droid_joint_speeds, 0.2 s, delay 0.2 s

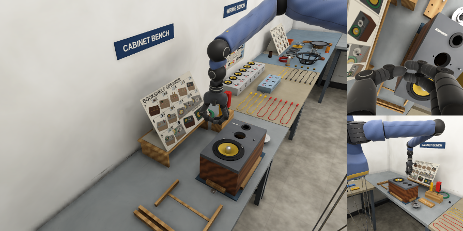R joints 100 43 -114 114 -72 -2 -31, 683 -236 247, 1 0 -100, -98 -18 -1, 0, tips 0 -11 158, 15 9 160, -15 7 159. Torso joints 900. Base. Camera 437 629 890, 40 -73 -56, -90 -44 -6

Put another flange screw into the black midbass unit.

[-0.08, -0.33, 0.09, 0.10, -0.02, -0.05, 0.64, 1.00, 0.000, 0.000, 0.000, 0.000, 0.000, 0.000, 0.000, 0.000, 0.000, 0.003, 0.000, 0.000, 0.00]
